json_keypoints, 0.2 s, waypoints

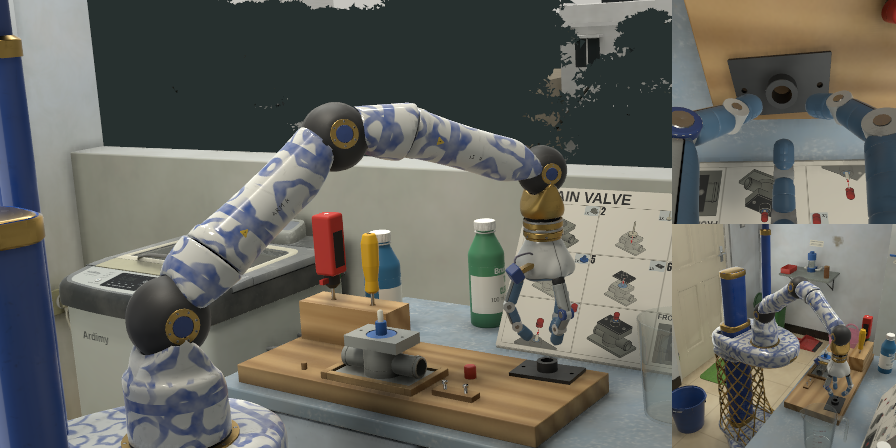R 612 -180 981, 2 2 -100, 32 95 2, 39, tips 0 -27 146, 24 13 147, -24 14 147. Base. Camera -616 -1197 1491, 62 76 -20, 76 -64 -7
{"arm": {"points": [610.5, -181.6, 1100.7, 603.1, -207.5, 980.1, 621.8, -151.6, 981.4], "thumb": [0.0, -27.5, 146.4], "index": [24.1, 13.4, 146.6], "middle": [-23.8, 13.6, 146.7]}, "base": [0.0, 0.0, 0.000]}

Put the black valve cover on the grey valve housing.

{"arm": {"points": [612.0, -183.4, 1090.5, 604.5, -209.2, 969.9, 623.1, -153.5, 971.1], "thumb": [0.0, -27.6, 146.4], "index": [24.2, 13.4, 146.5], "middle": [-23.6, 13.4, 146.7]}, "base": [0.2, 0.0, 0.000]}
